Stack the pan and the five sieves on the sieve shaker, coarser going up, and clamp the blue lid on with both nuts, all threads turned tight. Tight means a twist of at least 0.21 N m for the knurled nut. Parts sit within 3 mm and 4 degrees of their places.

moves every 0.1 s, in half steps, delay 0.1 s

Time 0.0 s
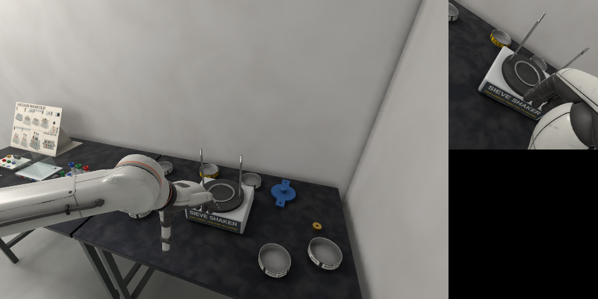C531 R473624351501600500546500589136t521485675i530648677m506649678r482650673l460647646e372559268

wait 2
Ri501500500m501500500r500485502l500497502
Ri503500500m502500500r501441491l502469509
Ri503500500m503500500r502416458l509424494
Rr503430424l511414454
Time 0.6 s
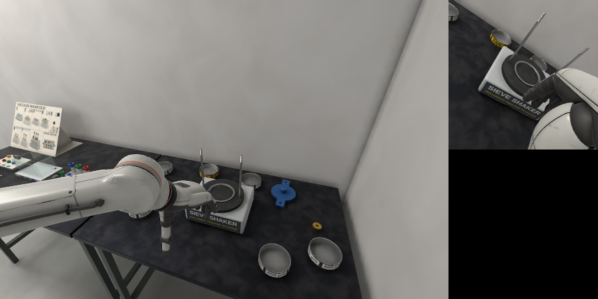C531 R473624351501600500546500589136t521485675i532648677m507649678r483608670l462626654e372559268

Rr501468434l506445436
Rr501494466l501486451
Ri501500500r501500492l499502478
Rr501500497l500502493
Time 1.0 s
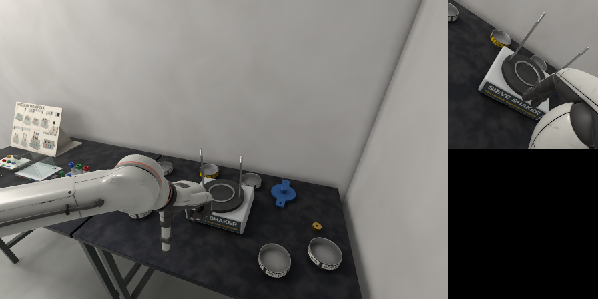C531 R473624351501600500546499589136t521484675i533648677m509649678r485556596l469555591e372559268

R500496500l501500497
R500490500l501500498e500492500
R499484498l501500498e500482500
R499476498e500474500
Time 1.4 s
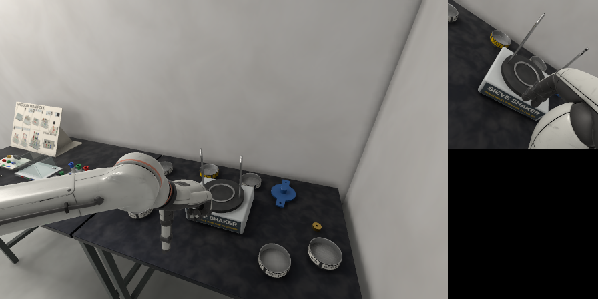C531 R473623351501600500546500589136t521484675i534648677m509649678r486557594l469555586e372559268

R500468500e500466500
R500460500e500460500
R500452500e500458500
R499446498e500460500
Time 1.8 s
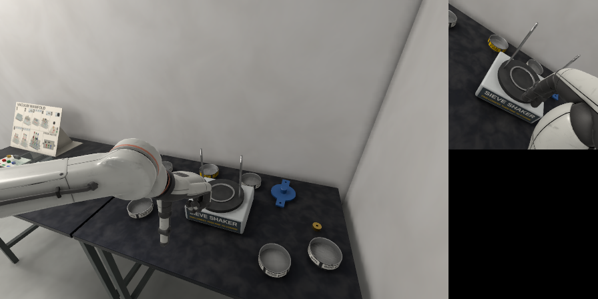C531 R473615351501600500546500589136t521484675i534648677m509649678r486556594l470555585e372551268

R499452498e500460500
R500458500e500460500
R500460500e500460500
R500460500e500460500
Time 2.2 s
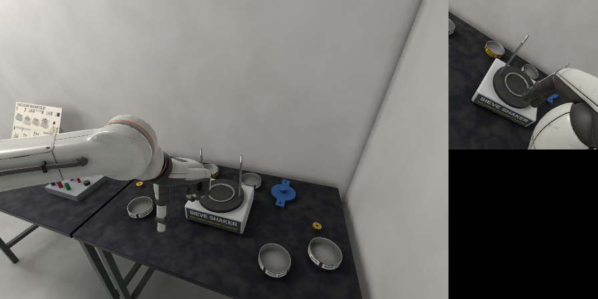C531 R473605351501600500546499589136t521484675i534648677m509649678r486556594l470555585e372542268

R499460498e500460500
R499462498e500460500
R499460498e500460500
R500460500e500460500
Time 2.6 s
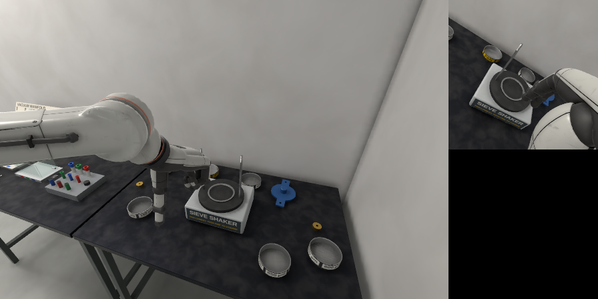C531 R473596350501600500546500589136t521484675i534648677m509649678r486556594l470555585e372534268

R500460500e500460500
R500458500e500460500
R500458500e500460500
R499462498e500460500
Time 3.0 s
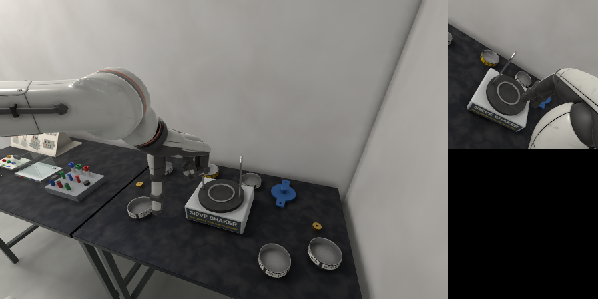C531 R473587351501600500546499589136t521484675i534648677m509649678r486556594l470555585e372525268

R499458498e500458500
R500460500e500458500
R500458500e500458500
R499458498e500460500
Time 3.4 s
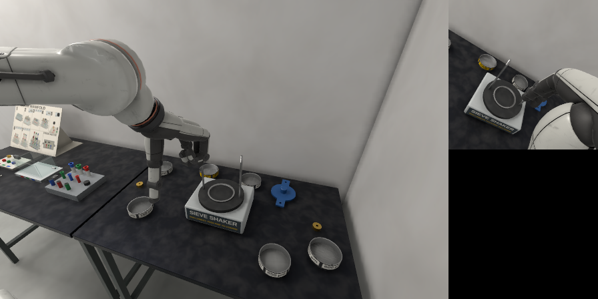C531 R473578351501600500546500589136t521484675i534648677m509649678r486556594l470555585e372516268

R499458498e500460500
R500460500e500460500
R500462500e500460500
R500458500e500458500
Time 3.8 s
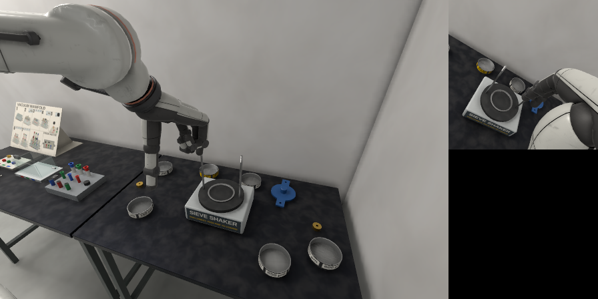C531 R473569351501600500546500589136t521484675i534648677m509649678r486556594l470555585e372507268

R499458498e500460500
R499458498e500460500
R499460498e500460500
R500458500e500458500
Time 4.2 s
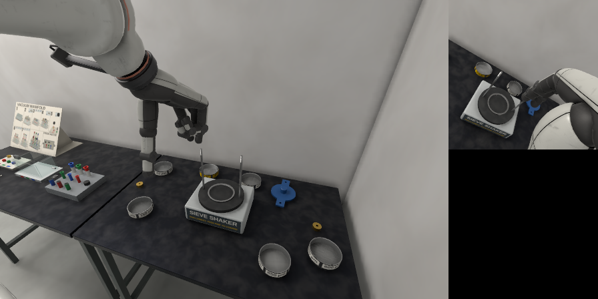C531 R473560350501600500546500589136t521484675i534648677m509649678r486556594l470555585e372498268

R500460500e500458500
R500464500e500458500
R499472498e500462500
R499480498e500474500
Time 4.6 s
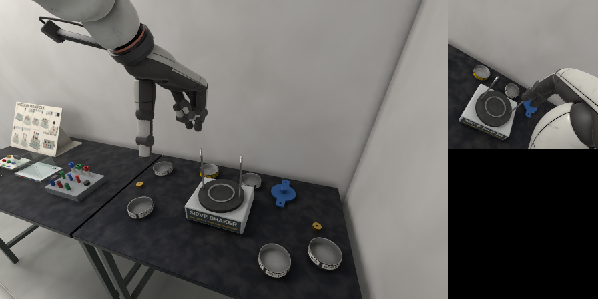C531 R473552351501600500546500589136t521484675i534648677m509649678r486556594l470555585e372489268

R500488500e500486500
hold
hold
hold
hold
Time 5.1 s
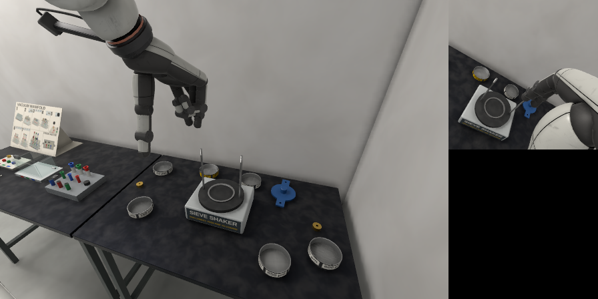C531 R473550351501600500546500589136t521484675i534648677m509649678r486556594l470555585e372485268

B501499500
B505494500
B512485500
B520476500
B527468499
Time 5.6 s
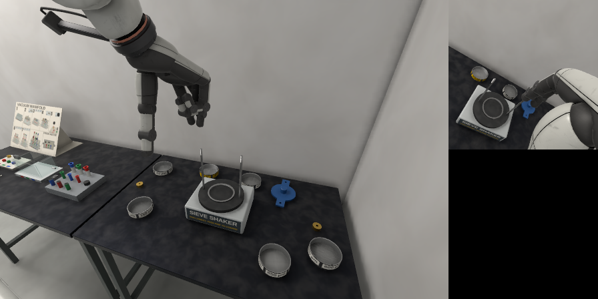C531 R476550351501600500546499589136t521484675i534648677m509649678r486556594l470555585e376485269

B532461499
B535457500
B538453500
B541450499
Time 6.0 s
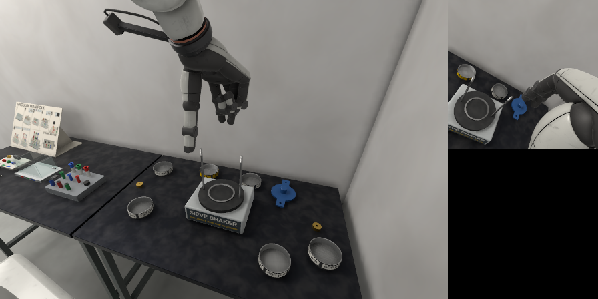C531 R497550356501600500546499589136t521484675i534648677m509649678r486556594l470555585e396485273

B542449499
B540451500
B538454500
B535457499
